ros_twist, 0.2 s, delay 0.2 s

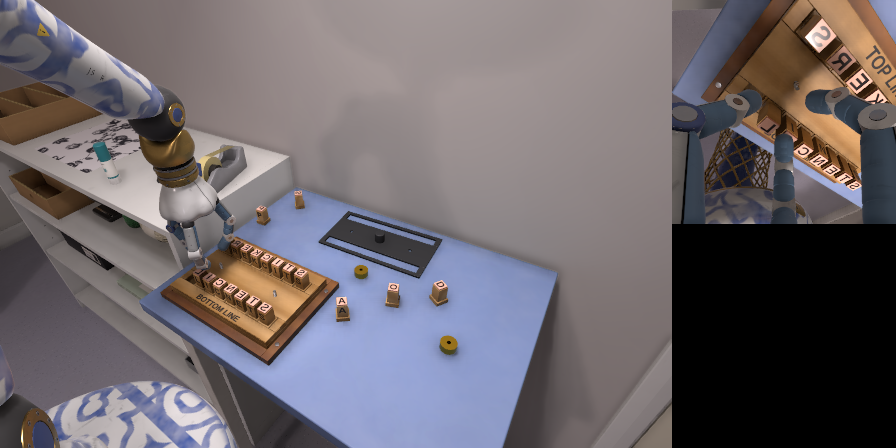R 406 241 81, 2 -1 -100, 24 -97 1, 42, tips 0 -29 146, 25 14 146, -25 14 147. Base. Camera 131 -263 510, 64 49 -60, 57 -82 -6

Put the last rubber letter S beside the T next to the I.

twist: {linear: {x: 0.234, y: 0.024, z: -0.004}, angular: {x: -0.04, y: -0.13, z: 1.78}}
gripper: {position: 0.042}
thumb: {thumb_x: 0.000, thumb_y: 0.000, thumb_z: 0.000}
index: {index_x: 0.000, index_y: 0.000, index_z: 0.000}
middle: {middle_x: 0.000, middle_y: 0.000, middle_z: 0.000}
cmd_vel: {linear: {x: 0.000, y: 0.000}, angular: {z: 0.00}}
